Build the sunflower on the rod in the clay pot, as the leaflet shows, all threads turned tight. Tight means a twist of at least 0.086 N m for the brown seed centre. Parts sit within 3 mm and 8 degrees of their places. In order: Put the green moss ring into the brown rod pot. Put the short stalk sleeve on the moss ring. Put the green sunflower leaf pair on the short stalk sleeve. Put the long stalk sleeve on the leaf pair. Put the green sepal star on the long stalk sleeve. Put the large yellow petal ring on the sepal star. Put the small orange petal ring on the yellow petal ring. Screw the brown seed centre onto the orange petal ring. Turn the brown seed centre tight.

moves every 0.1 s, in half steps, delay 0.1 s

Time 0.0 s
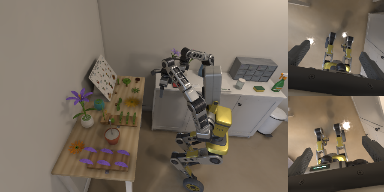C541 R579680515500600500535500594110e637654546 L539671459500600500535500594110e578651409

hold
R500498500 L500498500
R500490500e500490500 L500490500e500490500
R500480500e500478500 L500480500e500478500
R500470500e500468500 L500470500e499468498
R500462500e500462500 L500462500e500462500
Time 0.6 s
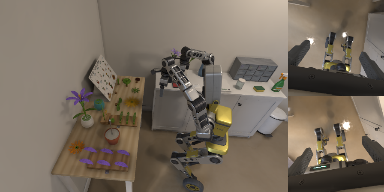C541 R579678515500600500535500594110e637652546 L539669459500600500535500594110e578649409

R500454500e499458498 L500454500e499458502
R500446500e497456497 L500446500e510454514
R500450500e498456499 L500452500e507456508
R500456500e499458498 L500454500e506456507
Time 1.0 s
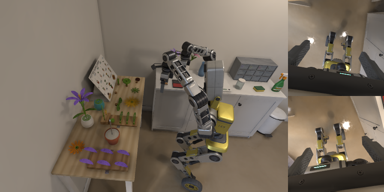C541 R579668515500600500535500594110e637643546 L539659459500600500535500594110e579640411

R500458500e500458500 L500458500e505456503
R500460500e501458502 L500460500e497460497
R500460500e501460502 L500460500e497460497
R500458500e500458500 L500458500e503458503
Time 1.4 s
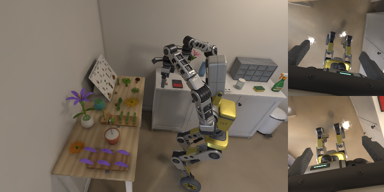C541 R579658515500600500535500594110e637634546 L539649459500600500535500594110e579631411

R500460500e500458500 L501458502e502458499
R500458500e500458500 L500458500e500458500
R500460500e500458500 L498460499e497460497
R500458500e500458500 L500458500e500458500
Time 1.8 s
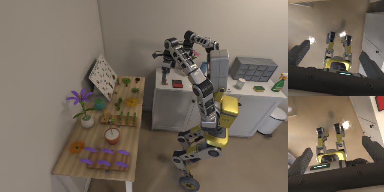C541 R579649515500600500535500594110e637625546 L539640459500600500535500594110e580622411

R500458500e500458500 L500458500e502456501
R500458500e500458500 L502456501e502456501
R500458500e500458500 L500458500e499458498
R500458500e500458500 L500460500e497460497
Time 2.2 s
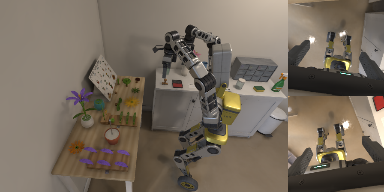C541 R579640515500600500535500594110e637616546 L539631459500600500535500594110e580613411

R500458500e500458500 L500460500e500458500
R500460500e500458500 L500458500e500458500
R500458500e500458500 L500458500e500458500
R500460500e501458502 L500460500e495460497
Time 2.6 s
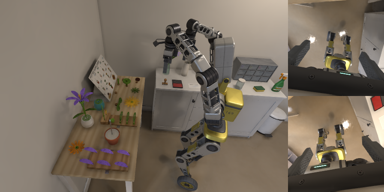C541 R579631515500600500535500594110e637607546 L539622459500600500535500594110e580604411

R500462500e501458502 L500462500e491462492
R500466500e503460503 L500466500e493460490
R500474500e503464503 L500474500e497464490
R500484500e503478503 L500484500e501476496
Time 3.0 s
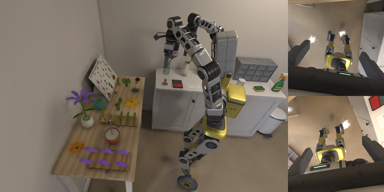C541 R579623515500600500535500594110e637598546 L539614459500600500535500594110e578595410

hold
hold
hold
L500498500
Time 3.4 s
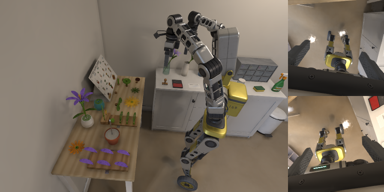C541 R579621515500600500535500594110e637595547 L539612459500600500535500594110e578592409

hold
B500500501
B500500508
B500500520
B500500534
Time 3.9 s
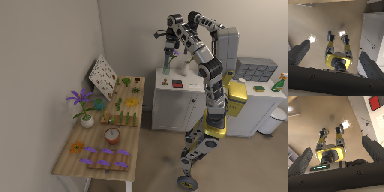C541 R578621514500600500534500594110e636595546 L539612457500600500533500594110e579592409

B500500546
L499500496 B500500557
R500498498 B500500565
B500500572
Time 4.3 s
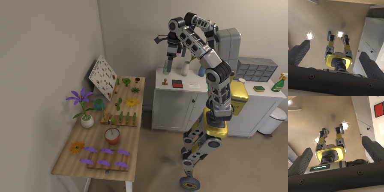C541 R570621504500600500520500598110e625595545 L540612442500600500519500598110e585592401

R500500498 B500500575
B500500576
B500500575
B500500571
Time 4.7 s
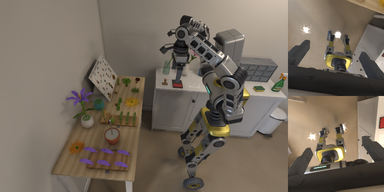C541 R561621487500600500497500600110e605595539 L545612420500600500497500600110e598592390

B500500564
B500500555
B500500544
B500500531
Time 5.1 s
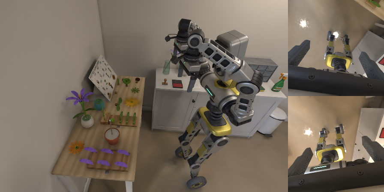C541 R556621472500600500479500598110e589595531 L553612403500600500479500598110e612592383

R499500502 B500500518
L499498504 B502500506
B508500500
R499500502 B518500499
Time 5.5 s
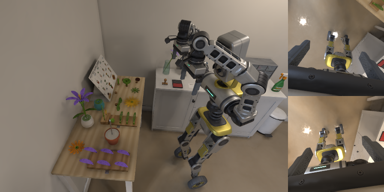C541 R555621468500600500475500597110e584595528 L555612400500600500474500597110e616592382

B530500500
B540500500
B549500500
B556500500
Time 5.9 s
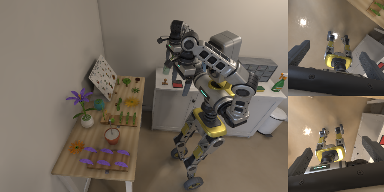C541 R542621465500600500475500597110e574595525 L542612396500600500474500597110e605592379

B562500500
B565500499
L498502499 B567500499
B567500500
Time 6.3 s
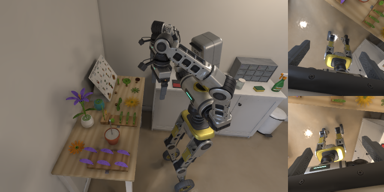C541 R516621459500600500475500597110e549595519 L515612390500600500475500597110e580592373

B566500500
B562500500
B557500499
B550500499
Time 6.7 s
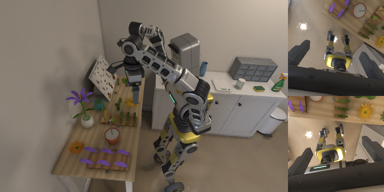C541 R489621451500600500475500597110e521595512 L488612383500600500475500597110e552592366

B541500500
B531500500
B521500500
B511500500
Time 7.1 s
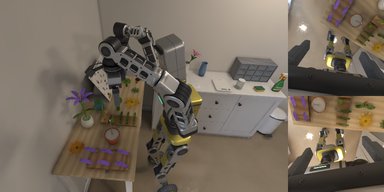C541 R473621447500600500475500597110e503595507 L472612379500600500475500597110e534592361

B503500495
B501500483
B502500468
R497500503 L497500503 B505500453
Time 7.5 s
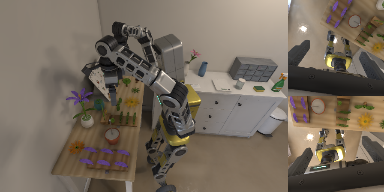C541 R472621450500600500478500598110e502595507 L469612381500600500478500598110e530592361

B507500441
B508499433
R502500502 B508499429
B508499428
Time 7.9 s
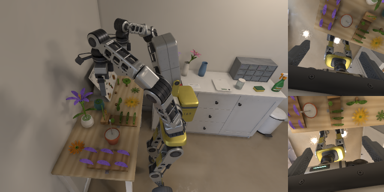C541 R473621464500600500496500600110e513595515 L458612397500600500496500600110e516592366

B507500430
L500500500 B506500435
R500500498 B505500444
B505500457
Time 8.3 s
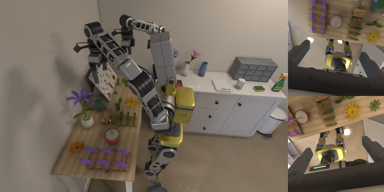C541 R479621480500600500516500599110e528595522 L450612417500600500516500599110e500592375

L500500498 B503500472
B501500487
R499500496 L501500496
hold
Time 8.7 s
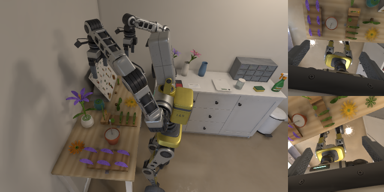C541 R481621485500600500523500597110e535595524 L448612425500600500523500597110e493592380

hold
hold
hold
hold
E500501
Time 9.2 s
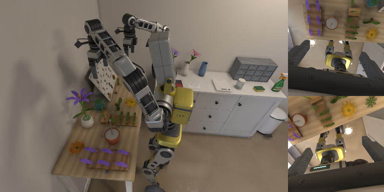C541 R481621485500600500523500597110e535595523 L448612424500600500523500597110e493592380

E498514
E495542
E490575
E487600
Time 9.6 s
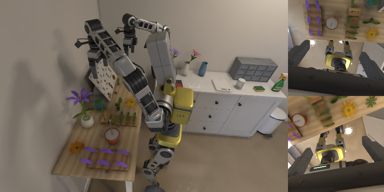C541 R481621485500600500523500597110e535595523 L448612424500600500523500597110e493592380

E486608
E488595
E492565
hold
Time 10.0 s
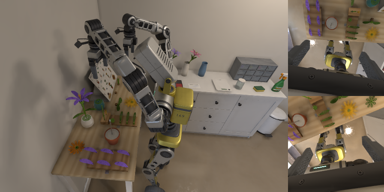C541 R481621485500600500523500597110e535595523 L448612424500600500523500597110e493592380

hold
hold
hold
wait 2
R498500507500504500460 L502500493
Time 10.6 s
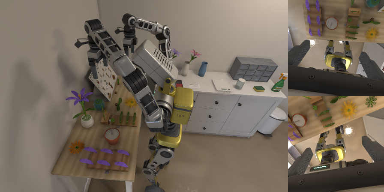C541 R481621485500600500523500597110e535595523 L448612424500600500523500597110e493592380

R496504516500512498460 L504502483500498500500
R489520531499526496460e492516525 L509512463500494502500e504502448
R483536549499538494468e489524538 L515526445500490502500e502510415
R476550563496548493500 L521536425500486502500e498524391
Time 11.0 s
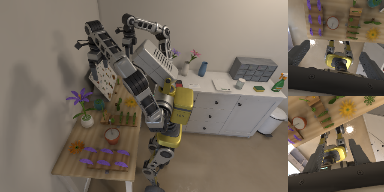C541 R480623488501600500533500595052e534597526 L449613420499600500521500598110e494592375

R474558572494556491500e492538551 L524542414500484502500e496538382
R475562574494558491500 L521546408501482504500e495550386
R476562572494558491500e496544550 L514548408501480504500e495558396
R480564569492558494500e500548551 L504548408499478502500e498560410
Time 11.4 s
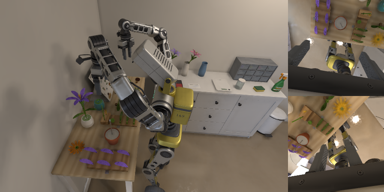C541 R475635503506600494566500575038e532604536 L454622403497600501510500600110e494599350

R481566566490558494500e506548550 L492548407499476502500e497560422
R483568564490558494500e508554550 L472546412499472502500e495558437
R486568561491558496500 L453542419499470502500
R486568559489558498500e519558545 L437540427499468502500
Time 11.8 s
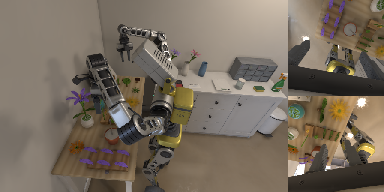C541 R471649517507598484592500540038e533615547 L452632383494600500491500600110e493613333

R486570559489558498500e521560542 L428538433500470502500
R488572559487558499500e522564540 L425538438500474500500
R487572557488558501500e529566536 L423540439500478498500
R489572556488558503500e530566532 L426544440499484496500
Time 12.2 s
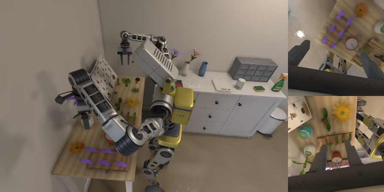C541 R468664530499597474600500497038e537628556 L438641368494600499470499595110e490619329

R490572558488558503500e535564526 L428548443501488496500
R490574558489558505500e534564522 L434560450503492495500
R490574558489558507500e537560518 L444572458503494495500
R488574561491560506500e542554512 L459582469501494496500
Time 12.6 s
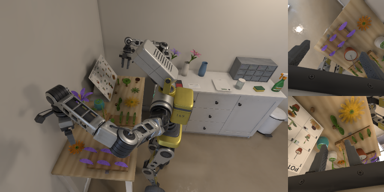C541 R466680542485594469589500455038e545642562 L422652356498600499460500592110e485624330

R489574563492560508500 L474582480500492498500
R491574564492558510500 L487566491500494500500
R492576568494558510500 L496544499500496502500
R493578572494558510500 L500522502
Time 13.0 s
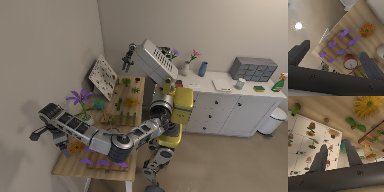C541 R463696556466590473562500421038e553653564 L416668351500600500456500590110e482630328

R491578574496558509500
R494578578498558511500
R497580579498558511500
R499580581500556510500
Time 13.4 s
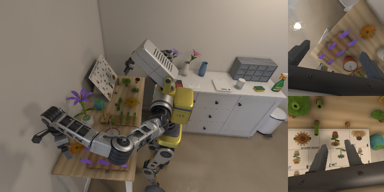C541 R462713572452587489523500403038e559658564 L416671351500600500455500589110e482631327

R499580581500554508500 L500500500
R499578579502552508500e478508503 Le502500500
R499574572502546508500e471510501
R502560551501534506500e471508501
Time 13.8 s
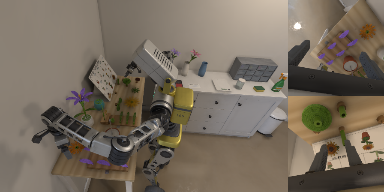C541 R462730589446583510482500402038e557660564 L416671351500600500455500589110e483631327

R499540531503522503500e474502502
R499522515e485502499
Re493504498
hold
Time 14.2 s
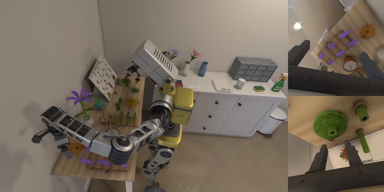C541 R462740597446582520465500406038e552661564 L416671351500600500455500589110e483631327

hold
R500512502
R500526502500502498500
R500536502
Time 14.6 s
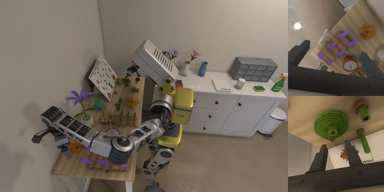C541 R462741597446582520465500406038e551662564 L416671351500600500455500589110e483631327

R499538502
R500534502
R500526500
R500514500
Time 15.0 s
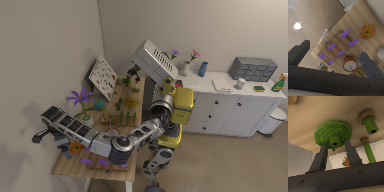C541 R462748597447582521464500407038e547663564 L416671351500600500455500589110e483631327

hold
R500500500
hold
R500500500500500500482
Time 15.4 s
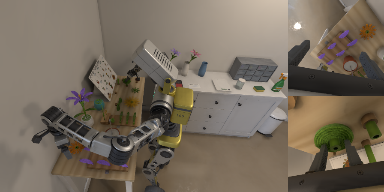C541 R462750597447582521464500407038e546664564 L416671351500600500455500589110e483631327

hold
hold
hold
hold
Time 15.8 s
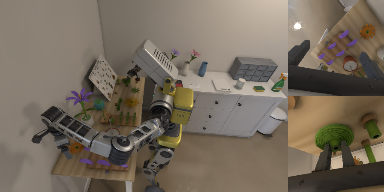C541 R462750597447582521464500407021e546664564 L416671351500600500455500589110e483631327

hold
hold
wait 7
R506486492
R514472482
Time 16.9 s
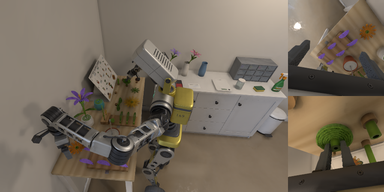C541 R462750597447582521464500407020e546664564 L416671351500600500455500589110e483631327

R511476485
hold
R500500500498498500500
hold
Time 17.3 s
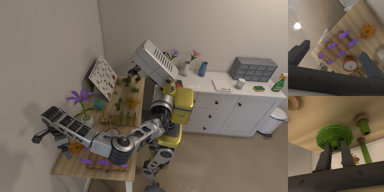C541 R464746595447582521464501407020e551662564 L416671351500600500455500589110e483631327

R500500500500500500500
hold
hold
R500482498500496500500
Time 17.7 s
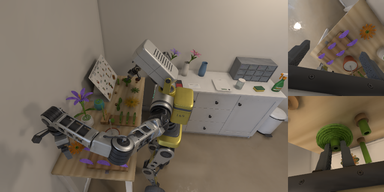C541 R464746595447582520465500406020e551662564 L416671351500600500455500589110e483631327

R500460492500492498500
R499436471500484498500
R498422449500476498500
R498424426499470496500
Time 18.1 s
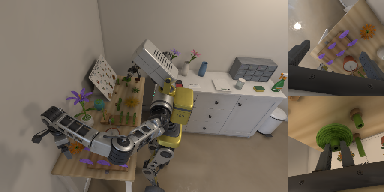C541 R464738592446583516471500404020e555662564 L416671351500600500455500589110e483631327

R498434410499470496500
R498446398499472496500
R496456392499472496500
R498464389499472496500
